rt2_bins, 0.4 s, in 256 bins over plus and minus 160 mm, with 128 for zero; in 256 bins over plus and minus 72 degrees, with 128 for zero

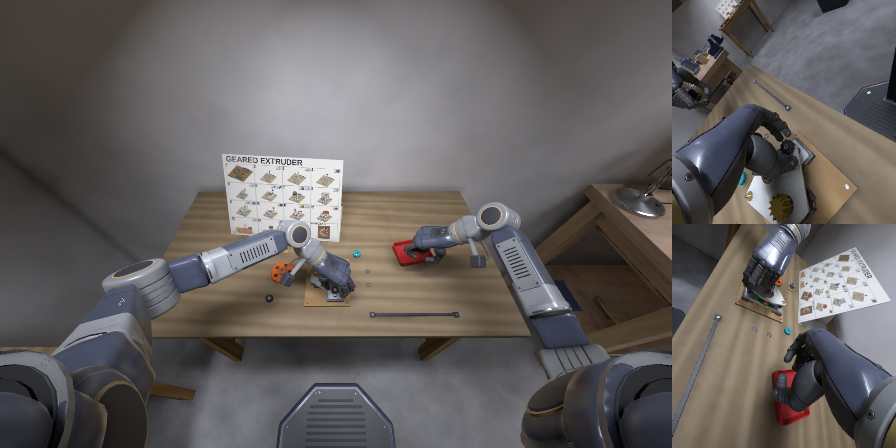R 481 -252 127, 0 0 -100, 34 94 0, 10, tips 17 29 107, 18 65 108, 6 43 74, -10 40 66, -21 39 60. L 412 2 69, 0 0 -100, 33 94 0, 32, tips 16 -23 125, 24 -70 126, 6 -70 125, -10 -41 63, -22 -40 56. Base. Head 0 50. Camera 111 -1 734, 64 0 -77, 0 -100 0

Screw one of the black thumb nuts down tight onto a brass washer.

0 128 128 128 128 128 128 229 128 128 128 128 128 128 128 128 128 128 128 128 128 128 128 128 128 128 128 128 130 177 127 126 128 128 131 128 128 130 128 128 128 130 129 129 130 128 128 128 128 128
